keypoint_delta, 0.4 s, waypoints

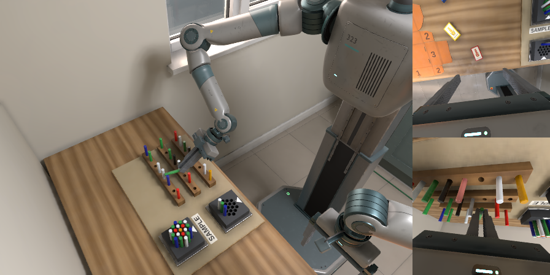R -101 963 736, -66 71 -26, 36 0 -93, 11. L 303 777 290, 0 100 0, -58 0 81, 128. Base. Camera 1049, 0 73 68, 100 1 0

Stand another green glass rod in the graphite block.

R508426491505500491493497510 L500500500 B500500500
